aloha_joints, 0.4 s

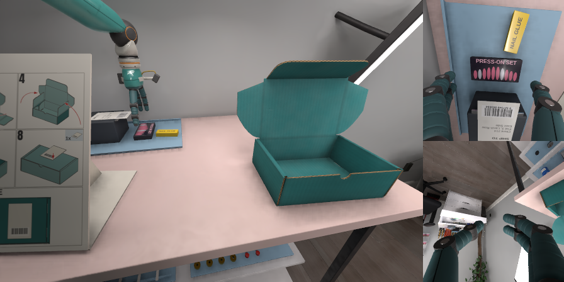R joints 76 72 -75 132 36 -74 -2, 491 -206 963, 70 0 -71, -1 100 -1, 33, tips 0 -26 146, 12 24 146, -12 25 147. L joints 78 96 -100 73 113 -62 44, 384 632 881, 0 1 -100, -55 -83 -1, 126, tips 0 75 146, 12 -74 146, -12 -74 147. Torso joints 481. Base. Head 45 28. Camera 172 64 1063, 63 62 -47, 71 -71 0
[1.359, 1.668, -1.748, 1.277, 1.980, -1.090, 0.763, 1.00, 0.000, 0.075, 0.146, 0.012, -0.074, 0.146, -0.012, -0.074, 0.147, 1.330, 1.253, -1.308, 2.311, 0.636, -1.288, -0.031, 0.26, 0.000, -0.026, 0.146, 0.012, 0.024, 0.146, -0.012, 0.025, 0.147, 0.481, 0.000, 0.000, 0.000, 0.785, 0.488]

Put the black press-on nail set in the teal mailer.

[1.306, 1.591, -1.806, 1.245, 2.016, -0.979, 0.751, 1.00, 0.000, 0.075, 0.146, 0.012, -0.074, 0.146, -0.012, -0.074, 0.147, 1.331, 1.253, -1.308, 2.311, 0.636, -1.288, -0.031, 0.26, 0.000, -0.026, 0.146, 0.012, 0.025, 0.146, -0.012, 0.025, 0.146, 0.480, 0.000, 0.000, 0.000, 0.784, 0.488]
